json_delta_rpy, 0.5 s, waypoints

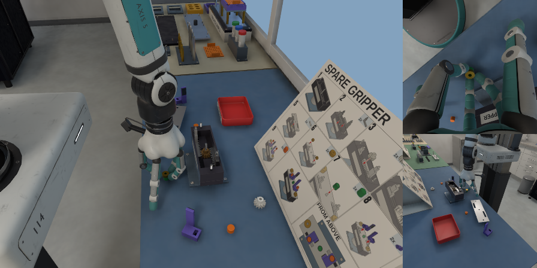R 300 222 22, 0 0 -100, 100 9 0, 17, tips 0 -17 147, 94 -30 144, 10 14 147, -10 13 147, -99 -32 140. Camera 364 -261 548, 4 77 -64, 100 -6 0

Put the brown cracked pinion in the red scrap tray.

{"arm": {"position": {"x": 0.2, "y": 0.1, "z": -0.1}, "grip": 0.18, "thumb": {"thumb_x": 0.0, "thumb_y": -4.5, "thumb_z": -0.1}, "index": {"index_x": 17.3, "index_y": -6.5, "index_z": -13.5}, "middle": {"middle_x": 2.7, "middle_y": 3.8, "middle_z": 0.0}, "ring": {"ring_x": -3.7, "ring_y": 4.7, "ring_z": 0.1}, "little": {"little_x": -10.3, "little_y": -3.3, "little_z": -7.7}}}
